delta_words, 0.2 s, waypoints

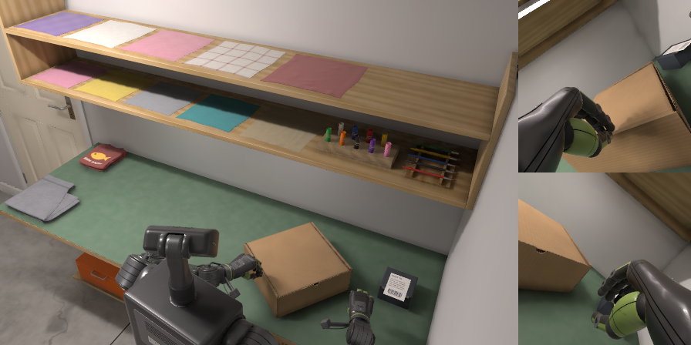R 327 1241 964, 14 84 53, 18 -55 82, 24, tips 15 27 124, 21 67 125, 4 66 125, -12 67 122, -27 69 109. L -1 1229 1090, 43 84 32, -64 54 -55, 0, tips 13 -43 123, 21 -52 125, 4 -51 126, -12 -51 122, -28 -53 109. Base. Camera 1384, 0 58 82, 100 0 0

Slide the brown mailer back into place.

R right 16 down 4 near 4 tipaway 11 cw 7 tipright 3 open 8t501497500i500503500m500503500r500503500l500503500 L left 9 down 52 near 4 tipaway 6 ccw 3 tipright 8t499500500i500502500m499501499r500499500l500499500 B500500500
